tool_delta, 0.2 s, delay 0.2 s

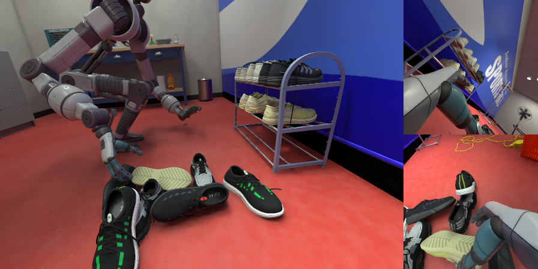R -324 356 691, 64 73 25, -16 45 -88, 102, tips 21 -4 154, 30 119 155, 6 120 154. L -116 298 1402, -7 -5 -100, -92 38 5, 119, tips 21 13 152, 30 -130 154, 6 -130 154. Camera 501, -3 33 94, 100 8 0

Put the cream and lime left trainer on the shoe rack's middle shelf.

R478505557499500500487t500512501i500492501m500495500
